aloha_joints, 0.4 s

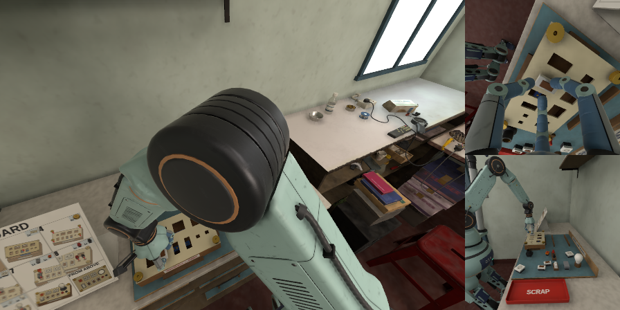R joints -44 27 111 -12 35 49, 315 320 102, 2 0 -100, 100 8 2, 31, tips 0 -23 146, 20 12 146, -21 12 147. Torso joints 260. Base. Camera 49 180 732, 67 -26 -70, -36 -93 0
[-0.768, 0.476, 1.944, -0.208, 0.612, 0.855, 0.22, 0.000, -0.023, 0.146, 0.020, 0.012, 0.146, -0.021, 0.012, 0.147, 0.260, 0.000, 0.000, 0.000]

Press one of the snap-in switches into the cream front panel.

[-0.765, 0.481, 1.937, -0.206, 0.617, 0.849, 0.16, 0.000, -0.020, 0.146, 0.017, 0.010, 0.146, -0.017, 0.010, 0.146, 0.260, 0.000, 0.000, 0.000]
